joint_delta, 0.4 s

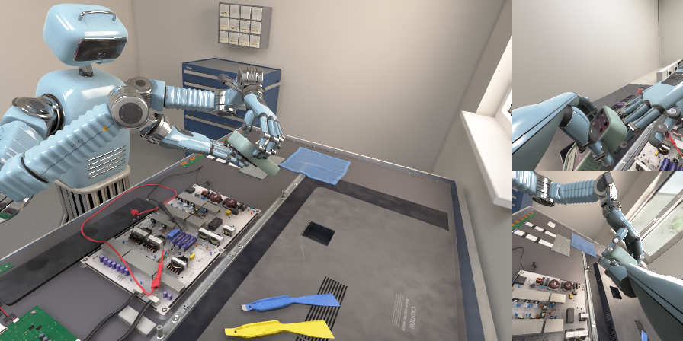R joints 73 59 -28 104 91 -77 -1, 556 -64 1017, -5 -4 -100, 52 85 -6, 52, tips 58 140 61, 29 203 89, 5 215 96, -20 205 89, -45 176 76. L joints 75 57 -28 94 86 -63 30, 635 50 1074, -15 -46 -88, -87 48 -10, 73, tips 15 -42 130, 24 -131 128, 6 -131 128, -11 -132 123, -27 -130 106. Torso joints 278. Camera 955 -578 1395, -37 79 -48, 88 46 8

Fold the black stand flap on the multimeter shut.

R509497508496502508500505t500500500i500503495m499508485r501501499l500500500 L498498495506496500504485t501486501i499515500m500508499r500504500l500499500
